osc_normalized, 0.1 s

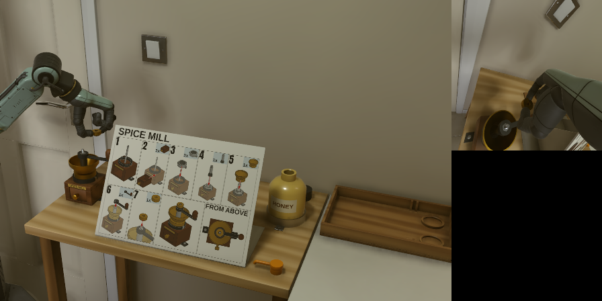R 210 518 192, 1 5 -100, -40 91 4, 10, tips 23 35 129, 24 75 131, 8 54 76, -13 52 67. Base. Camera 1734 482 848, -87 24 -43, 26 97 2

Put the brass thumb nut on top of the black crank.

[0.020, -0.070, -0.022, 0.000, 0.006, 0.070, 1.00, 0.000, 0.000, 0.000, 0.000, 0.000, 0.000, 0.000, 0.000, 0.000, 0.000, 0.000, 0.000, 0.000, 0.000, 0.000]
